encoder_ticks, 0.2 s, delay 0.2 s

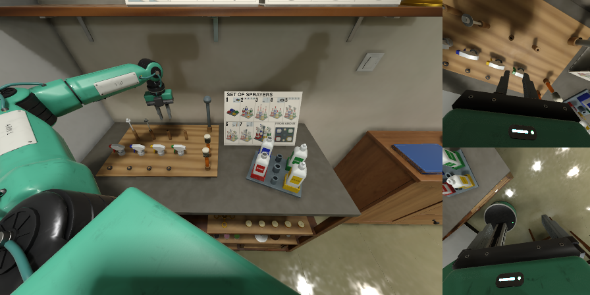R joints -9 129 26 111 131 -87 33, 451 -365 1293, 0 0 -100, 0 -100 0, 110. L joints 112 80 -110 94 -86 91 -126, 524 573 1077, 0 -1 -100, 65 -76 0, 29. Torso joints 694. Base. Head 29 46. Camera 124 40 1486, 61 34 -72, 49 -87 0
1947,3521,2340,3316,3538,1059,2419,110,3319,2953,792,3114,1074,3080,614,29,694,0,0,2048,2379,2569

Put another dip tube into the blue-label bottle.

1946,3521,2340,3316,3538,1059,2419,110,3297,2981,819,2964,1055,3095,461,30,694,0,0,2048,2378,2569
